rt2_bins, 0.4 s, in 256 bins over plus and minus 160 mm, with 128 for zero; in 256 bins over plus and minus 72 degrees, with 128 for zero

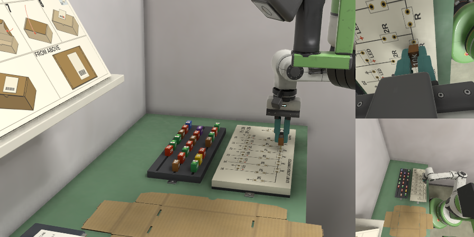R 495 -323 40, 0 -1 -100, -100 -1 0, 15. Base. Camera 439 1061 530, 25 -92 -30, -96 -26 0

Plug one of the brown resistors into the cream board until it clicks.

0 128 128 121 128 128 128 255 128 128 128
